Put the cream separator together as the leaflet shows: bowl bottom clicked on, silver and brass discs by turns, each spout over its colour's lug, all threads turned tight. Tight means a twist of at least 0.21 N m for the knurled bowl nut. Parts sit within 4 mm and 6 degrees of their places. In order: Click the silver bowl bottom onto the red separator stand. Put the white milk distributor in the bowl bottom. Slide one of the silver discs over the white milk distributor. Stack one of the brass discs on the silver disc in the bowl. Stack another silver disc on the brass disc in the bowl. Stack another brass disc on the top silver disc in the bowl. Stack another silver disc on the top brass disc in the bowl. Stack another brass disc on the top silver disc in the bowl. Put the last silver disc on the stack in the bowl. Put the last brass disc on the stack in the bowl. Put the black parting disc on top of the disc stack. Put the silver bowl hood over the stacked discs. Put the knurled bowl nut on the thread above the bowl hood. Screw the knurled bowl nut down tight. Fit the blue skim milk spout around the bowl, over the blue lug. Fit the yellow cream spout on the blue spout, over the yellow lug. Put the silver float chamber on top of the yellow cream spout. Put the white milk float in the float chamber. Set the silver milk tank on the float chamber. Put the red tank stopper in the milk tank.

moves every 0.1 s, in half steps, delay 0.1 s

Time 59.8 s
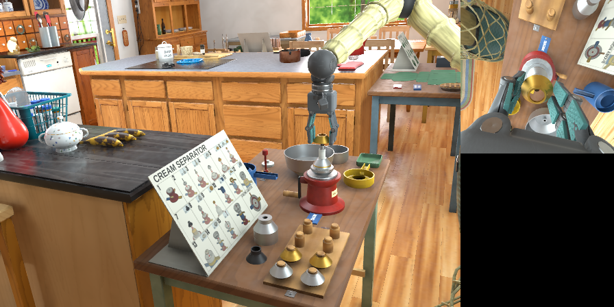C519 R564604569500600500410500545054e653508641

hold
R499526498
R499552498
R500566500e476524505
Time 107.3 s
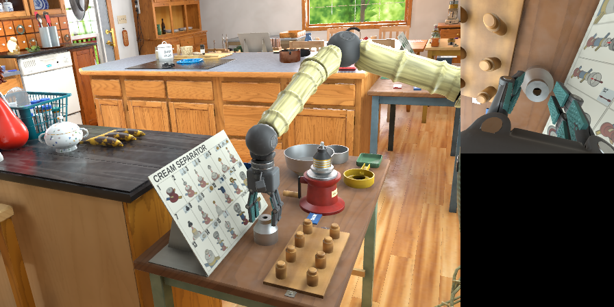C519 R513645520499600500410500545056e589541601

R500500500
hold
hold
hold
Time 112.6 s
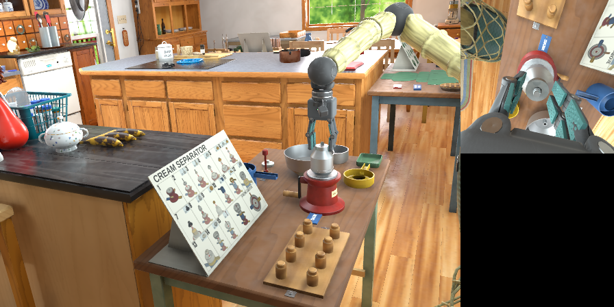C519 R564610569499600499411500545052e649523650

R503456505
R507448528e533488508
R513466563e553510527
R515496593500500500494e566528539
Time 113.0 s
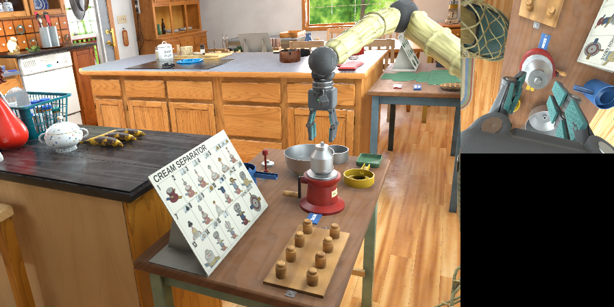C519 R566601576499600500410499545052e657522652

R515518604e567536541
R515528604e561540539
R515532602e560540535
R513534603e555540531
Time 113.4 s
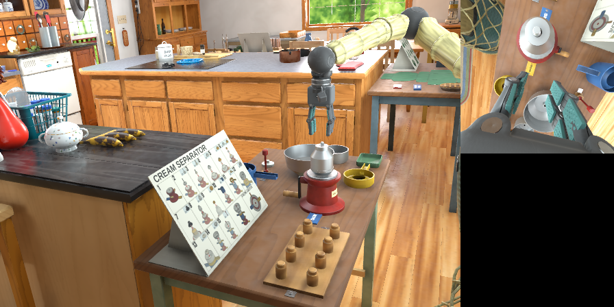C519 R569606598499600499410500544046e671530661

R511534604e553540527
R506532604e547538524
R504532603e541538520
R502532604
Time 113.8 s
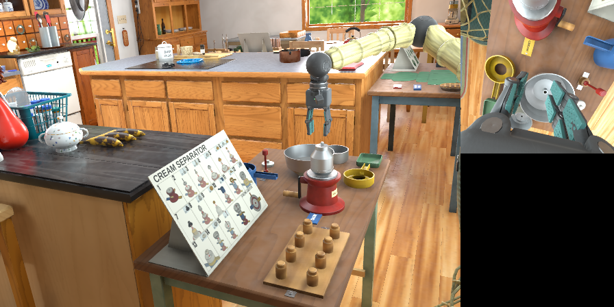C519 R571613621499600499410500545046e682539666

R499534603
R495532603
R490530603e513526509
R486532603e504530509
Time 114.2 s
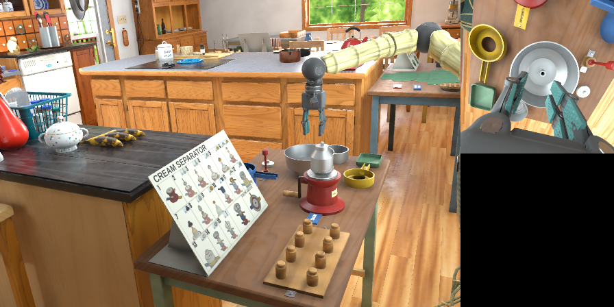C519 R570621644500600499410500545046e687545668

R481532603e496524506
R474532602e487520504
R471532599e477518503
R466530599e471518501
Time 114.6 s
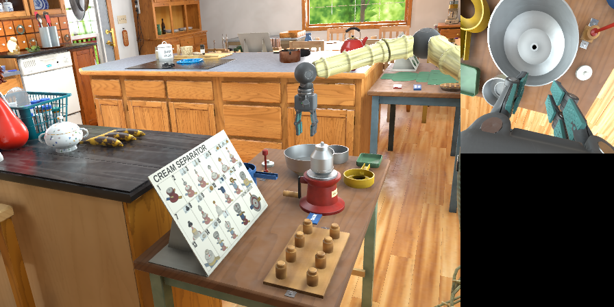C519 R566628666500600499411500545046e685550670

R466530599
R468538594
R471552586
R476568565e462536501
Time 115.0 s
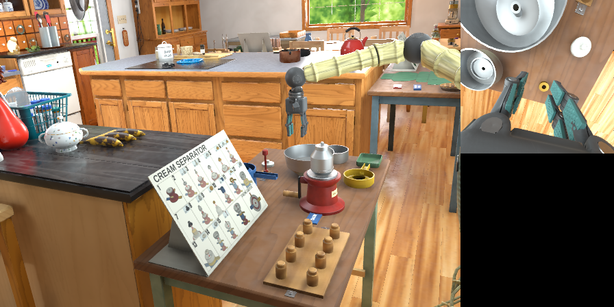C519 R560637687500600499410500545046e676554669

R483580542
R490580521501500502500
R494562505
R497538499
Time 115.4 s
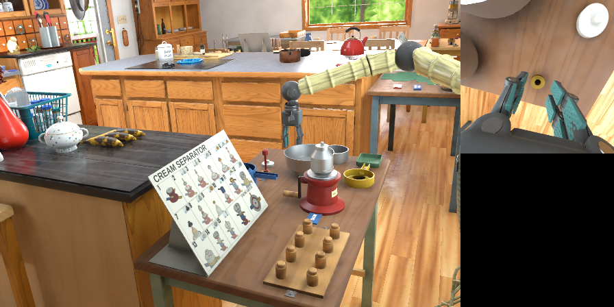C519 R558653693500600499411500545046e671561669

R498514496
R498502496
hold
hold
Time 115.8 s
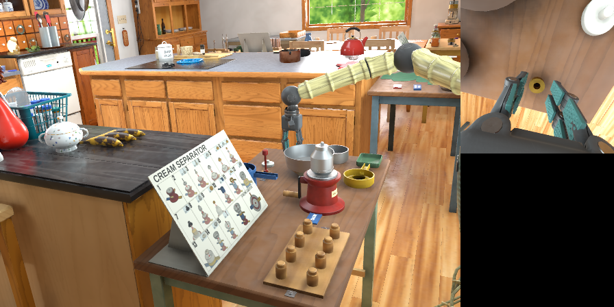C519 R558655693499600500410499545046e671562670

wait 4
R501506497
R501514497
R501522497e496514502
R502522499e499518503
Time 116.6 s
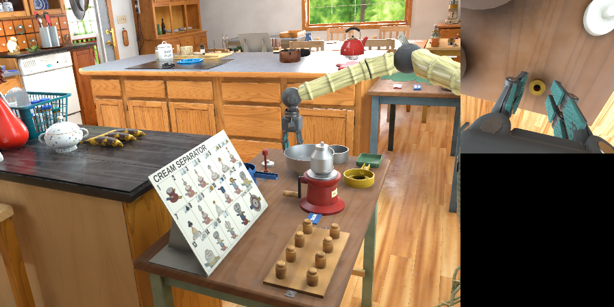C519 R558658693499600500410500545046e670563670

R502514499e496510502
hold
hold
R499498498500500500473
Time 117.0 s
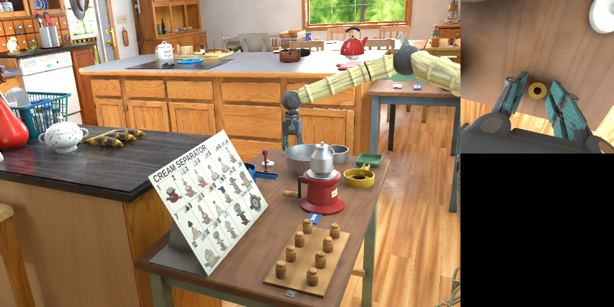C519 R558660693499600500410500545046e670564670

hold
hold
hold
hold
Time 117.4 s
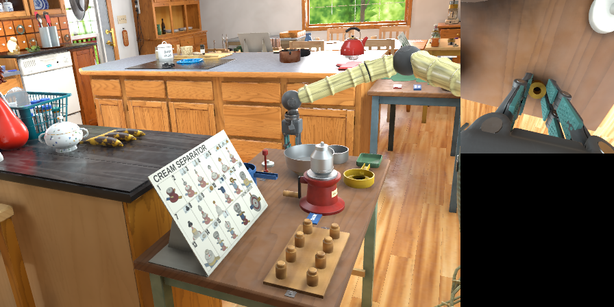C519 R558660693499600500410500545028e670564670

hold
R500470496502496499500
R501438488502492499500
R502416472500486500500e520468499
R502410454500480500500e524468499
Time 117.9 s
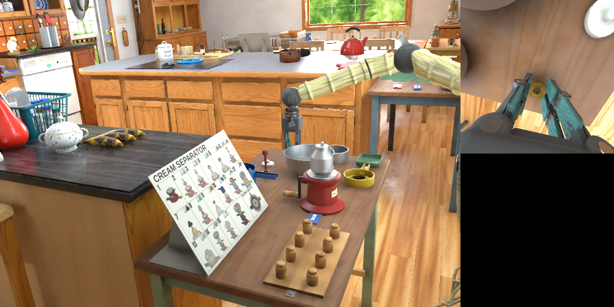C519 R558651691499600500409499541028e673560670

R502418437500476500500e521466498
R503428420499474498500e519470497
R506440408499474498500
R506448403499474498500
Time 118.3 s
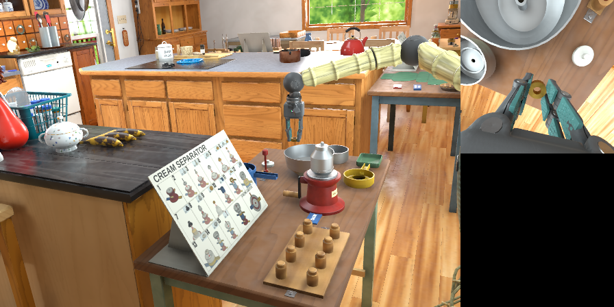C519 R558635677499600501403499524028e677553669

R506456399499474498500
R506460399499474498500e502478495
R505460397499474498500e500482496
R506460399497474499500e495482494
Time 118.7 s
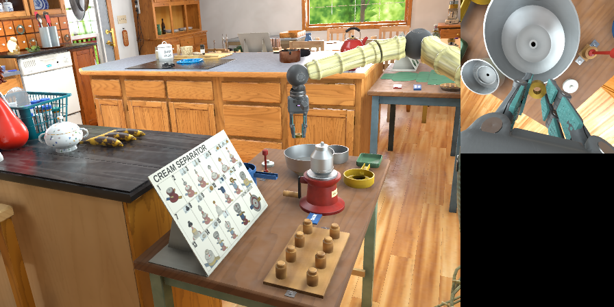C519 R560626656499600501400499505028e678548668

R505460397498474501500e492480493
R505462397500474500500
R505460397499474498500
R505460397499474498500
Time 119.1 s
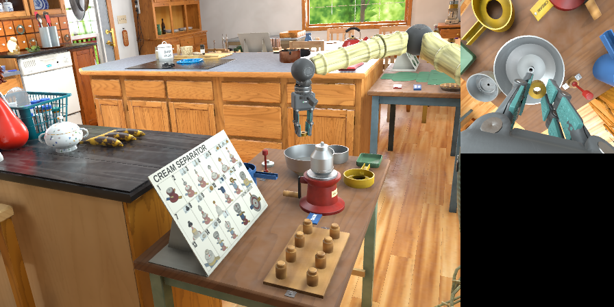C519 R561617634499600501401499486028e676542666

R506460399499474498500e476476487
R506460399497474499500e473478486
R506460399497474499500e470474484
R505460397500474500500e465470479
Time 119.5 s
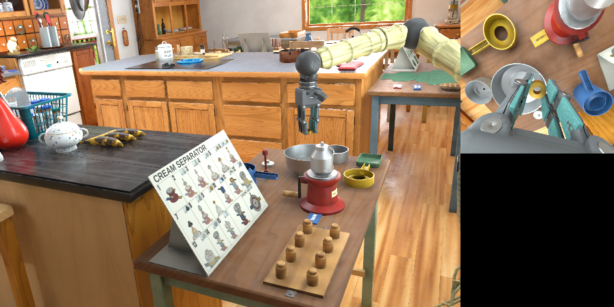C519 R562609613499600500406499467028e670536663

R505462397500474500500e462470476
R505462397499474498500e459470476
R503462398499474498500e455470473
R505468397498474501500e455470471
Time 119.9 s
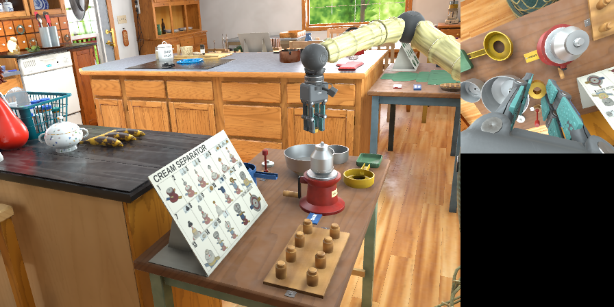C519 R563600591499600501414500449028e661529657

R505482402498476501500e453478472
R504496413500478500500
R502516441499486498500
R500528469497494499500
